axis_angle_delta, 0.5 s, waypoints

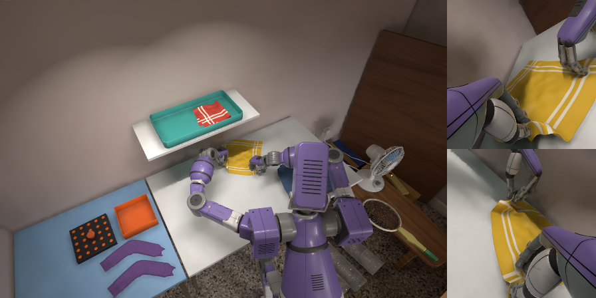R 574 116 16, 3 3 -100, 80 60 4, 25, tips 15 25 125, 21 65 125, 4 66 125, -12 66 122. L 644 289 52, 11 -9 -99, -74 66 -14, 0, tips 16 -39 125, 22 -52 126, 9 -52 126, -13 -47 122. Base. Camera -418 371 1329, 67 -5 -74, -11 -99 -3

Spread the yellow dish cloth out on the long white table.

right position: 0.3 0.2 -0.5; rotation: 0.72 -0.69 0.06 0.2; gripper: 0.5; thumb: 0.0 1.2 0.0; index: 0.0 -1.0 0.0; middle: 0.0 -1.0 0.0; ring: 0.0 -1.0 0.0
left position: 0.1 0.0 0.0; thumb: 0.5 -4.0 -2.3; index: -0.4 2.6 -1.3; middle: -0.4 1.3 -0.7; ring: 0.0 -0.1 0.0
base: 0.0 0.0 0.0
